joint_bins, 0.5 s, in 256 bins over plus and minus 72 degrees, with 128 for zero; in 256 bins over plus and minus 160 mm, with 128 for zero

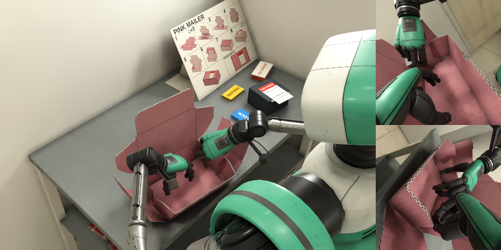R joints 16 43 -39 112 42 -45 -51, 464 -108 64, 59 -10 -80, 14 99 -2, 0, tips 12 40 123, 22 53 125, 2 51 123, -10 43 55, -22 41 51. L joints 37 27 -48 86 73 -67 -55, 448 24 44, 4 -5 -100, -2 100 -5, 70, tips 15 -7 125, 24 -92 126, 6 -92 125, -10 -40 66, -22 -39 59. Torso joints 378. Base. Camera -145 510 983, 55 -49 -67, -66 -75 0

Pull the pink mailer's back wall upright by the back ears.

128 128 128 128 128 128 128 1 128 128 128 128 127 127 128 128 128 128 128 128 128 128 128 131 134 132 138 136 124 134 87 128 117 128 128 142 128 128 141 128 128 128 128 128 128 128 128 128 128 128
